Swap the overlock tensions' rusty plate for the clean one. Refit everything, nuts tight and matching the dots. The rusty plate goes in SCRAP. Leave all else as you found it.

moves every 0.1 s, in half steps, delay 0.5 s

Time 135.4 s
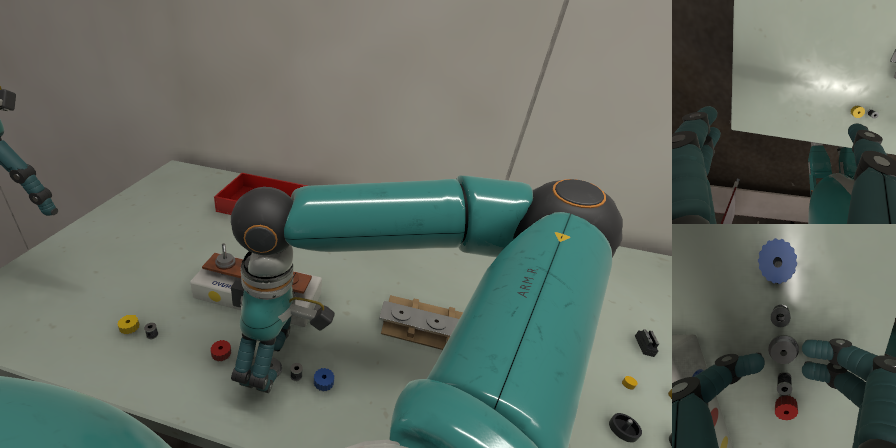C533 R485616334500600500474500403033t500474629i512524630m488524631e559551326 L388577366501600501599500485126t500575645i512426647m488426647e331535318

R471486597
R470502603e445508535
R472510602e445508532
R477534583
R483560557
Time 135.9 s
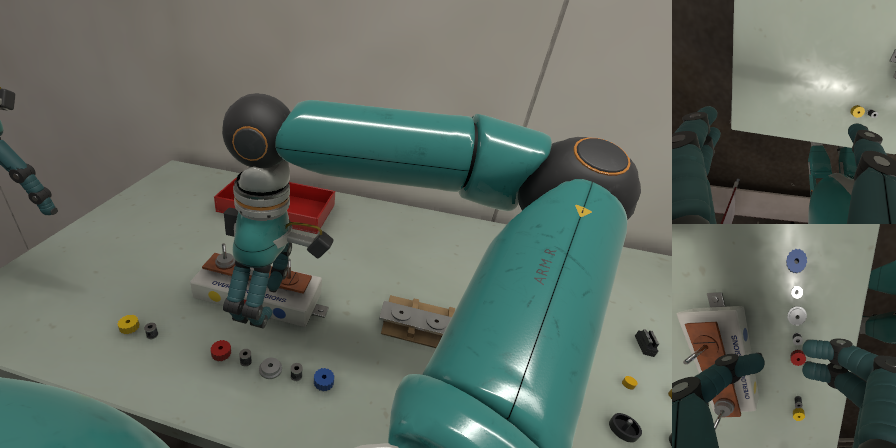C533 R482595346500600500473500404033t500474629i512524630m488524631e554541326 L388577366501600501599500485126t500575645i512426647m488426647e331535318

R492562531
R498546510
R500526500
hold
hold
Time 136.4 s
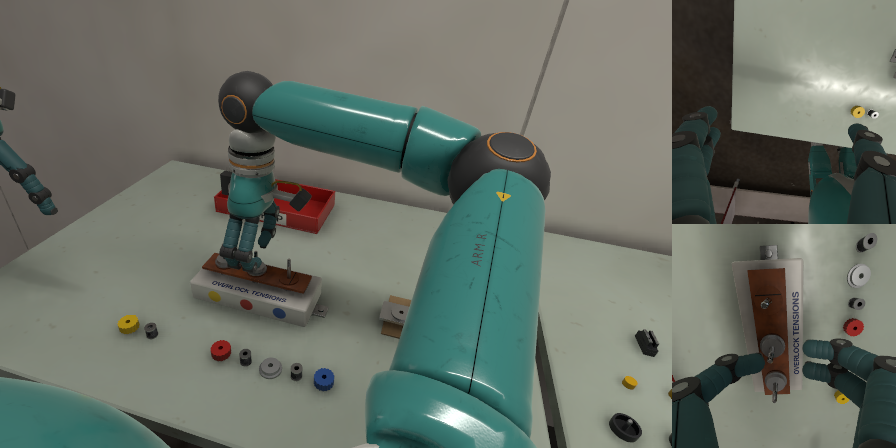C533 R475600368500600499473499404033t500474629i512524630m488524631e542544334 L388577366501600501599500485126t500575645i512426647m488426647e331535318

hold
Rt500507500i500495500m500495500
hold
Ri500495500m500495500
Rt500498500i500495500m500495500
Rt500498500i500499500m500499500
Rt500501498i500499499m500498499
